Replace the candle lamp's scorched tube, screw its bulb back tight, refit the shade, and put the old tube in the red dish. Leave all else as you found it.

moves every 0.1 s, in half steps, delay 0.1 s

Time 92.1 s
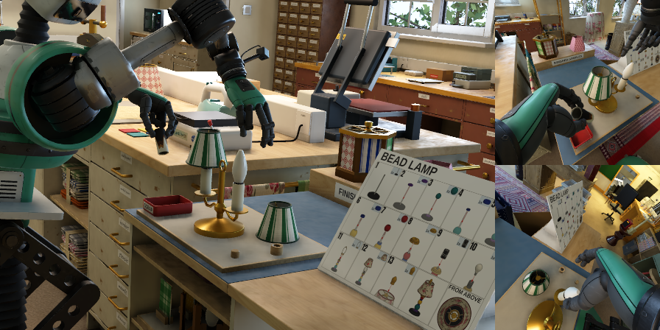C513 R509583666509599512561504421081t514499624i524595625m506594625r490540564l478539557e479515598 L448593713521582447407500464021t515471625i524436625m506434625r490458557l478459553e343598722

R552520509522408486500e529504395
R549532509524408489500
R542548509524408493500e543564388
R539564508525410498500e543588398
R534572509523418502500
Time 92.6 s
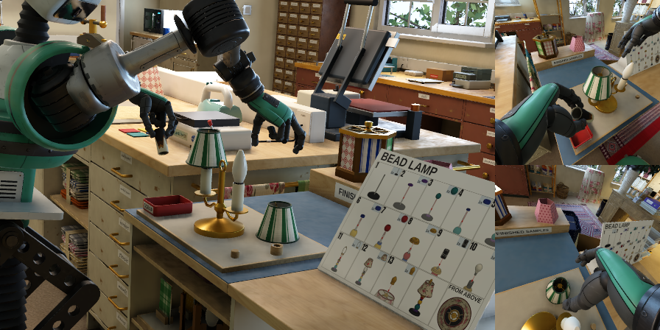C513 R521589669500594535599504488082t515498624i524595625m506595625r490541566l478539559e486520573 L448593713521582447407500464021t515471625i524436625m506434625r490458557l478459553e343598722

R528568510521428503500
R521564510519436504500
R520556508517444503500
R520550508517450503500 Lt501493498i499502500m500504499
R519538507514462503500e513580498
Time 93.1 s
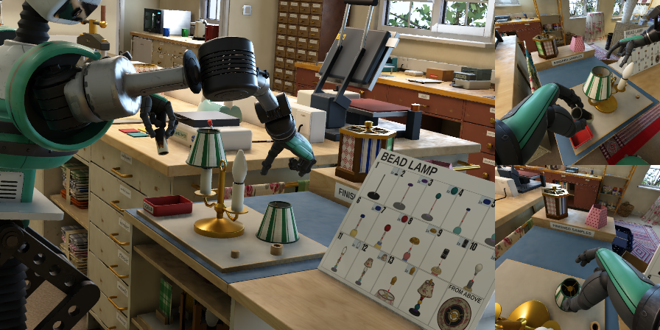C513 R526605672474587542587503549082t515498624i524595625m506595625r490541566l478539559e492537562 L448593713521582447407500464021t515471625i524436625m506434625r490458557l478459553e343598722

R511524502508480502500e507556496
R504508499
hold
hold
hold
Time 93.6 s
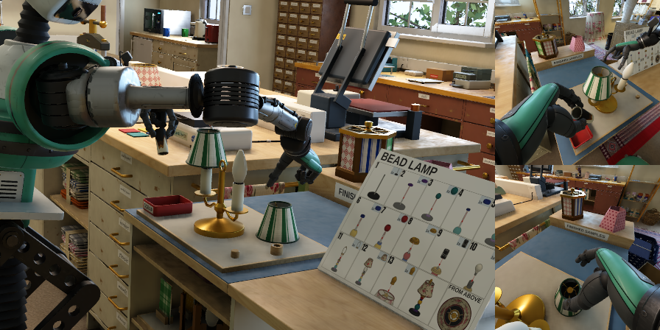C513 R528609672466584542577500563082t515498624i524595625m506595625r490541566l478539559e494548561 L448593713521582447407500464021t516471624i524435626m506434625r490458557l478459553e343598722

hold
hold
R502500499
hold
hold
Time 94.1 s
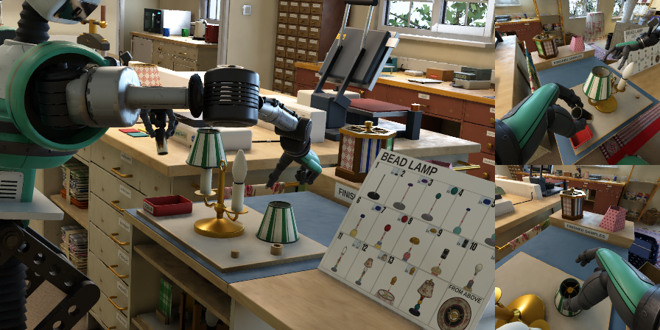C513 R528610672466584542578500563082t515498624i524595625m506595625r490541566l478539559e494548561 L448593713521582447407500464021t516471624i524435626m506434625r490458557l478459553e343598722

hold
R498516501
R497536502
R493556504
R494564506
R493564507
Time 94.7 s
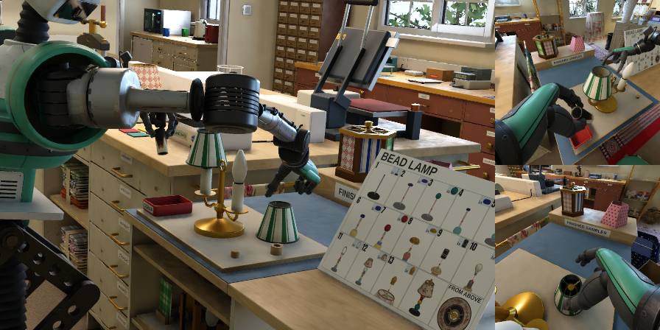C513 R527618673465584542578500563082t515498624i524595625m506595625r490541566l478539559e494551562 L448593713521582447407500464021t516471624i524435626m506434625r490458557l478459553e343598722

R494556506
R496540505
R497528502e502508513
R498514501
hold
